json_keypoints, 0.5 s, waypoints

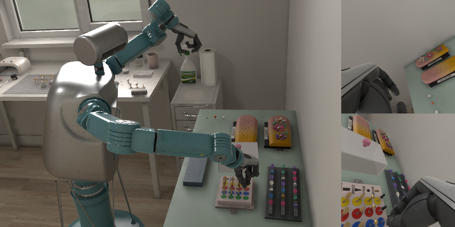R 609 -490 72, 5 3 -100, 88 47 6, 0, tips 16 36 125, 17 52 126, 7 43 69. L 515 83 336, 0 0 -100, -100 0 0, 7, tips 18 -31 106, 18 -63 108, 7 -43 74. Base. Camera 338 -1524 879, 4 89 -45, 99 -9 -9
{"right": {"points": [602.9, -493.2, 192.3, 600.2, -494.6, 71.9, 617.8, -485.2, 73.0], "thumb": [15.6, 36.4, 125.2], "index": [16.7, 52.1, 125.7], "middle": [6.6, 43.3, 69.2]}, "left": {"points": [514.6, 83.4, 456.0, 501.1, 83.3, 336.0, 528.5, 83.2, 336.0], "thumb": [17.5, -30.6, 106.3], "index": [17.9, -62.9, 107.9], "middle": [6.6, -43.2, 73.6]}, "base": [0.0, 0.0, 0.000]}

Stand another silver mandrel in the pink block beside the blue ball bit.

{"right": {"points": [603.7, -493.6, 188.0, 601.0, -495.0, 67.6, 618.6, -485.6, 68.8], "thumb": [16.5, 42.3, 123.7], "index": [17.2, 51.4, 124.7], "middle": [6.5, 43.3, 69.1]}, "left": {"points": [514.6, 83.5, 456.0, 501.1, 83.4, 336.0, 528.6, 83.2, 336.0], "thumb": [17.4, -30.4, 106.5], "index": [18.5, -63.0, 107.9], "middle": [6.6, -43.2, 73.4]}, "base": [0.1, -0.3, 0.000]}
